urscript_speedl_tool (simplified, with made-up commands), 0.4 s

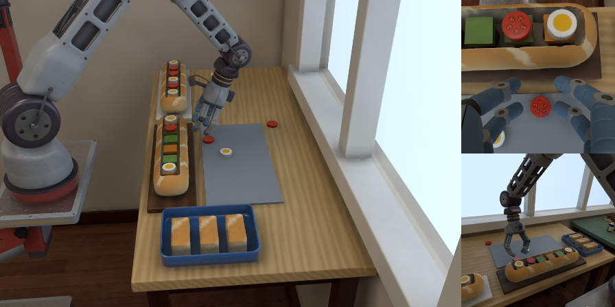R -89 710 1283, -40 91 -4, -9 0 100, 40, tips 18 -28 146, 18 28 146, -18 28 146, -18 -28 146. Base. Camera 779, 0 54 84, 100 0 0

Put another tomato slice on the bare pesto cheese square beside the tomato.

speedl(in_tool([-0.030, 0.003, 0.035, 0.00, 0.00, 0.00]), a=5)
rq_move(174)
set_thumb([0.000, 0.000, 0.000])
set_index([0.000, 0.000, 0.000])
set_middle([0.000, 0.000, 0.000])
set_ring([0.000, 0.000, 0.000])
set_base([0.000, 0.000, 0.000])
